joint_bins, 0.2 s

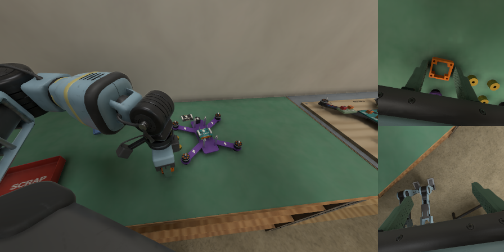R joints 27 122 29 122 129 -90 42, 365 -339 206, 0 0 -100, 0 -100 0, 110. L joints 131 45 -97 130 -85 85 30, 388 161 15, -1 0 -100, 82 57 -1, 48. Torso joints 326. Base. Head 19 44. Camera 218 27 381, 68 24 -69, 33 -95 0

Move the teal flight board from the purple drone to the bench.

128 128 128 128 128 128 128 255 138 128 139 125 145 137 126 146 128 128 128 128 128 128
